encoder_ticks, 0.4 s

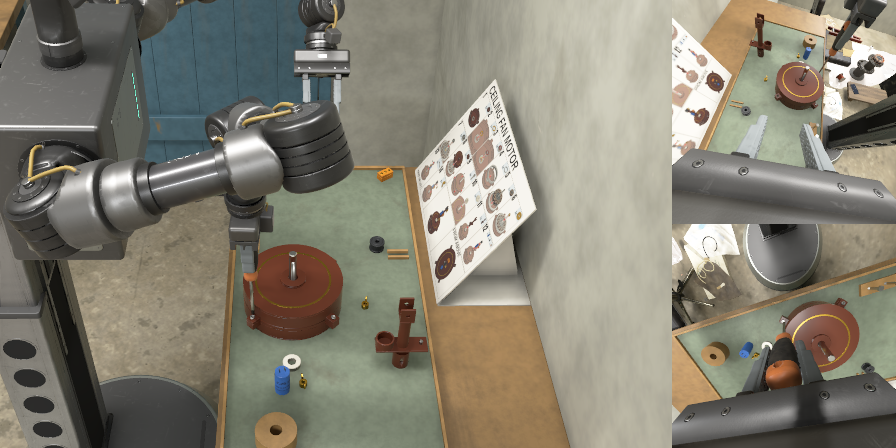R joints 112 7 -110 139 -63 1 -137, 328 -93 216, 1 0 -100, 6 100 0, 33. L joints 70 61 -55 115 -72 25 60, 462 244 289, 1 -71 -71, -100 -1 0, 46. Torso joints 810. Base. Camera 405 -1148 1294, 5 73 -69, 100 -4 4
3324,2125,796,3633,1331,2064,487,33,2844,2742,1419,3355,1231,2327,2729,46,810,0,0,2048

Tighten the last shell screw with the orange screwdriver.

3313,2121,788,3627,1330,2053,542,0,2845,2741,1418,3353,1231,2327,2728,46,810,0,0,2048
